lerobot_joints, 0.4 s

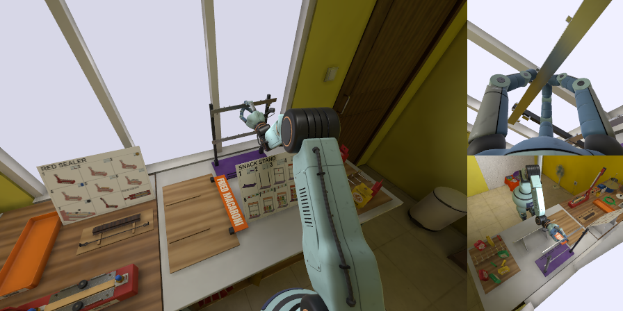R joints 18 48 84 157 62 15, 794 -166 1190, 98 5 20, 20 -2 -98, 17, tips 0 -24 146, 8 9 143, -9 9 143. Torso joints 318. Base. Camera 48 180 1578, 70 -26 -66, -35 -94 0
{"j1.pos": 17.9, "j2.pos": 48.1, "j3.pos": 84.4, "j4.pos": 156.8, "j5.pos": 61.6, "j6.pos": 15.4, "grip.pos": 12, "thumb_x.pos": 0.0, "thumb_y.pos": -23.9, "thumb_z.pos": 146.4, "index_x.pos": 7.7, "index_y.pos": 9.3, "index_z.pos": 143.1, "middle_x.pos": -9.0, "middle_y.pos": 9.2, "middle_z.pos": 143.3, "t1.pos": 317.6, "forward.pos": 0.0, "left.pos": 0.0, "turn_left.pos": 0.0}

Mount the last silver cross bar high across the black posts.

{"j1.pos": 17.1, "j2.pos": 49.7, "j3.pos": 80.6, "j4.pos": 157.5, "j5.pos": 59.9, "j6.pos": 15.3, "grip.pos": 1, "thumb_x.pos": 0.0, "thumb_y.pos": -13.9, "thumb_z.pos": 142.4, "index_x.pos": 3.3, "index_y.pos": 1.6, "index_z.pos": 139.6, "middle_x.pos": -5.6, "middle_y.pos": 3.4, "middle_z.pos": 140.8, "t1.pos": 317.7, "forward.pos": 0.0, "left.pos": 0.0, "turn_left.pos": 0.0}
